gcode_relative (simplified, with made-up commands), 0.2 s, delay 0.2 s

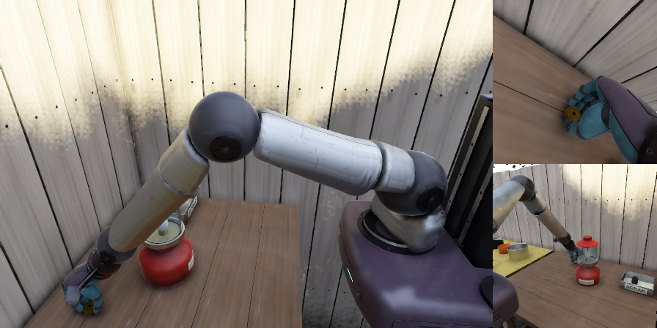R 716 52 838, 0 0 -100, 99 -17 0, 25, tips 15 26 124, 21 65 126, 4 66 126, -12 64 122, -28 66 109. Base. Camera 311 483 1457, 8 -88 -46, -100 -9 1

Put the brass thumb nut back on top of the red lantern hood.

G91 G1 X0.0 Y-0.2 Z2.5 A0.0 B0.0 C0.0 S6.3
M100 (thumb) 1.1 9.4 -4.5
M100 (index) 0.1 -6.9 -2.8
M100 (middle) 0.9 -4.0 -2.0
